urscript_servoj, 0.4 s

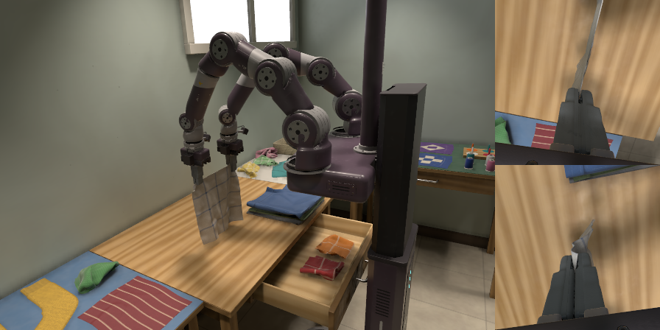R joints -26 40 16 88 -15 36 -52, 479 -23 1051, 8 -12 -99, -100 -1 -8, 5. L joints 1 33 16 99 9 28 80, 484 179 1068, 8 -8 -99, -100 1 -9, 2. Torso joints 866. Base. Camera -282 989 1485, 53 -78 -32, -84 -54 -7
servoj([-0.4534, 0.7053, 0.2728, 1.5284, -0.2557, 0.6293, -0.9138]) # right
rq_move(241) # right
servoj([0.0156, 0.5684, 0.2842, 1.7230, 0.1646, 0.4862, 1.4022]) # left
rq_move(250) # left
set_torso([0.866])
set_base([0.000, 0.000, 0.0000])

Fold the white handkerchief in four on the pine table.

servoj([-0.4489, 0.7226, 0.3204, 1.5404, -0.3214, 0.5001, -0.8421]) # right
rq_move(255) # right
servoj([0.0051, 0.5838, 0.3224, 1.7360, 0.1587, 0.3580, 1.4077]) # left
rq_move(245) # left
